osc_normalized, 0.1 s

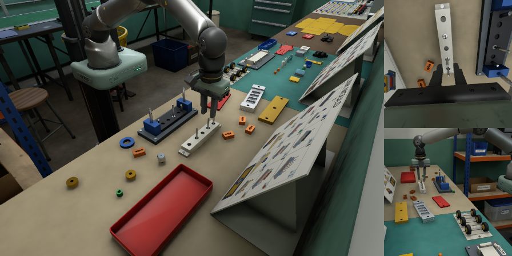R 709 -70 92, -1 0 -100, -100 0 1, 24. Camera 1042 -588 516, -48 62 -63, 79 61 0

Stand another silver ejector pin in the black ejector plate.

[0.001, 0.000, -0.003, 0.000, 0.000, 0.000, 0.56]
